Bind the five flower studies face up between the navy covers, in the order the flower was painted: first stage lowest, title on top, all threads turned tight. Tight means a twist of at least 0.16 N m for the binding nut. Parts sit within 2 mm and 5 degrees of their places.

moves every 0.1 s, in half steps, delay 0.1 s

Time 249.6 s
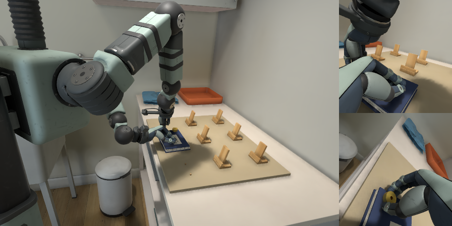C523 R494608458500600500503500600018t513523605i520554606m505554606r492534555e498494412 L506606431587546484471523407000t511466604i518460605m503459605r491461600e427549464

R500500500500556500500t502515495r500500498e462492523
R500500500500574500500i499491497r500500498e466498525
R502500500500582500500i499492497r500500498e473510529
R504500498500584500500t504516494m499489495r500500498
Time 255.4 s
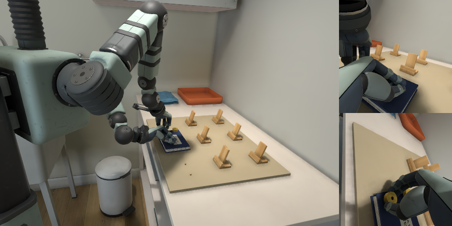C523 R494608458500600500560500580015t509526603i520552604m504555605r492534551e485493420 L506606431587546484471523407000t511466604i518460605m503459605r491461600e427549464

R500498502500530500500t510532483r500500498
R500498502500528500500
R500500502500522500500t513532483r500501498
R500500500500516500500
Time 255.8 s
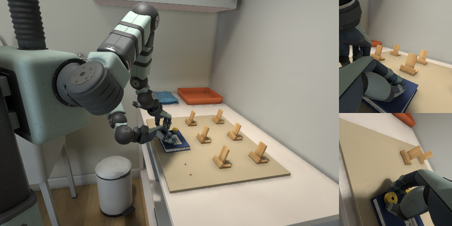C523 R494608458501600499575500566014t506527603i520551604m504555605r492534549e479494424 L506606431587546484471523407000t511466604i518460605m503459605r491461600e427549464

hold
Rt516533483r499501499
hold
hold
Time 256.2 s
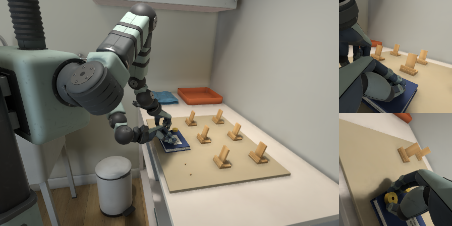C523 R494608458501600500578500562014t506527603i520551604m505556605r492535547e477495425 L506606431587546484471523407000t511466604i518460605m503459605r491461600e427549464

R500498500500506502500
R500498500500512502500t517533482i497485493m500480490
R502500500500518500500
R500500500500522500500
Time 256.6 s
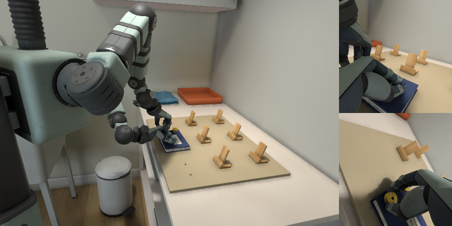C523 R494608458500600499581500558015t506526603i521551604m509556605r491536547e476495425 L506606431587546484471523407000t511466604i518460605m503459605r491461600e427549464

R498500502500520500500t518534481m494479489
R496500504502514502500
Re504504500
hold
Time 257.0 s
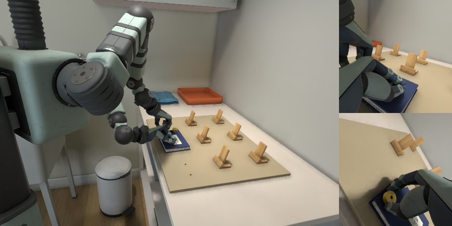C523 R495608458500600500588500548015t508526603i521553604m510555605r491536547e474496426 L506606431587546484471523407000t511466604i518460605m503459605r491461600e427549464

Rt518534481i496483493m494479489 Li500499500
hold
R496498504500502500500t514527488i497487495m496483491
R498500502t505510498i499495499m501495498
